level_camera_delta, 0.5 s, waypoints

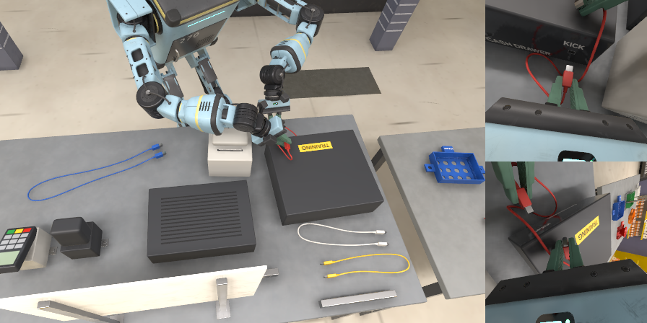R 194 897 630, 71 70 8, 69 -72 6, 12. L 173 965 730, 12 77 -63, -98 1 -18, 16. Base. Camera 1012, 4 85 52, 100 -5 0

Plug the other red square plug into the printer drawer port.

R500518500499499501488 L506500478500499500485 B500500500
